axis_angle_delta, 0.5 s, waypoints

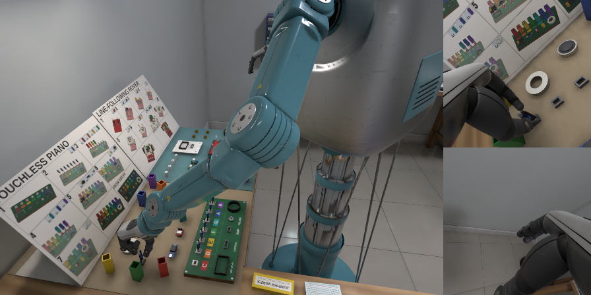R 543 -165 255, 0 0 -100, 100 0 0, 96, tips 15 -12 123, 21 106 124, 4 106 125. L 150 646 45, 0 0 -100, -76 -65 0, 7, tips 15 -31 124, 15 -62 125, 7 -43 74. Base. Camera -376 774 668, 67 -52 -53, -62 -78 -2

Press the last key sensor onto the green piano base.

left position: 0.0 0.0 -0.4; gripper: 0.2; thumb: 0.0 -0.4 0.0; index: 0.0 0.3 0.0; middle: 0.0 0.0 0.0
base: 0.0 0.0 0.0
